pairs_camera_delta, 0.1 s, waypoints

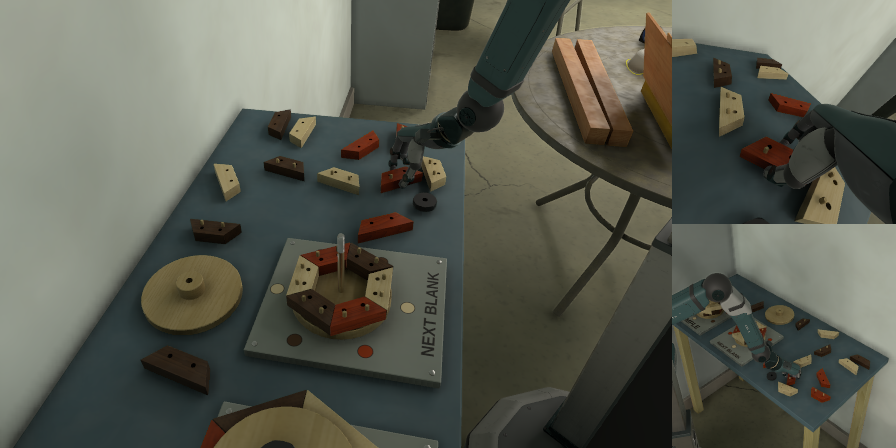R 127 -101 1033, -29 78 55, -36 -62 70, 20, tips 16 22 125, 15 69 126, 7 44 71. Base. Camera 631, -1 -75 -66

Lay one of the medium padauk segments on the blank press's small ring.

position x=-1 y=+3 z=-3 rotation rx=-3.3 ry=+0.9 rz=+17.1 grip=-15 thumb thumb_x=+0 thumb_y=+3 thumb_z=+0 index index_x=+0 index_y=-3 index_z=-1 middle middle_x=+0 middle_y=+0 middle_z=+0 | base forward=+0 left=+0 turn_left=+0.0
